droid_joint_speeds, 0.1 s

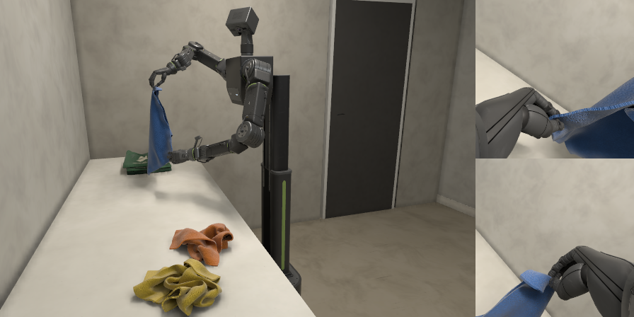R joints 133 50 -123 133 48 -59 91, 503 -128 1331, 36 6 -93, 91 16 37, 0, tips 11 40 100, 17 52 106, 5 53 106, -11 45 103, -23 47 92. L joints 18 33 -70 95 107 33 13, 464 4 1001, 40 -90 -19, -92 -40 0, 0, tips 14 -35 105, 19 -44 106, 3 -42 106, -11 -38 102, -24 -40 92. Torso joints 933. Base. Camera 617 1641 1372, -29 -93 -24, -95 30 -2

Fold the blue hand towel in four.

[0.00, 0.38, -0.17, 0.02, 0.21, 0.53, -0.79, 1.00, 0.000, 0.000, 0.000, 0.000, 0.000, 0.000, 0.000, 0.000, 0.000, 0.000, 0.000, 0.000, 0.000, 0.000, 0.000, 0.22, 0.59, -0.04, 0.34, -0.07, -0.68, 0.11, 1.00, 0.000, 0.000, 0.000, 0.000, 0.000, 0.000, 0.000, 0.000, 0.000, 0.000, 0.000, 0.000, 0.000, 0.000, 0.000, 0.001, 0.000, 0.000, 0.00]
